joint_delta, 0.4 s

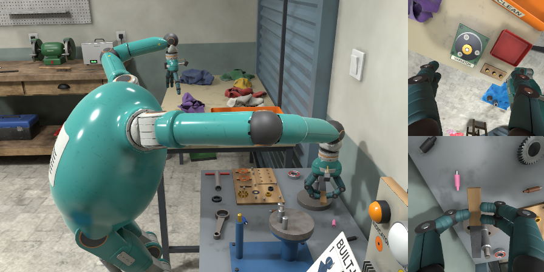R joints 111 78 -100 77 -72 72 54, 576 -400 73, -1 3 -100, -81 58 2, 14, tips 0 -18 130, 12 14 131, -12 13 130. L joints 126 122 -87 109 -72 100 -75, 362 498 253, 1 0 -100, 0 -100 0, 126, tips 0 75 145, 12 -74 147, -12 -74 147. Torso joints 395. Base. Camera -155 -1208 726, 34 86 -38, 93 -38 -2

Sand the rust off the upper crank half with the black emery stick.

R507496489542496477675486t500517490i500485491m500486492 L501503501502500501500500 B500500500
